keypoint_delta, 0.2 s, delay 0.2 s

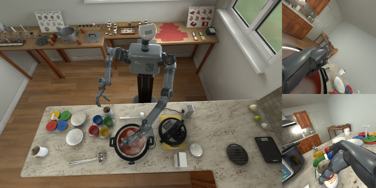R -377 1111 563, 51 53 -68, -75 -11 -65, 86, tips 17 -6 123, 28 96 125, 6 97 125, -17 97 121. L -173 982 204, -96 12 24, 24 -4 97, 0, tips 57 -99 77, 25 -46 57, 6 -44 53, -14 -42 47. Base. Camera 1272, -1 86 51, 100 1 0

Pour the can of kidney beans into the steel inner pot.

R548469459458545525521529534t500512500i499486500m500489500r501489500 L447498493500484502499482503i500499500m500499500r500499501
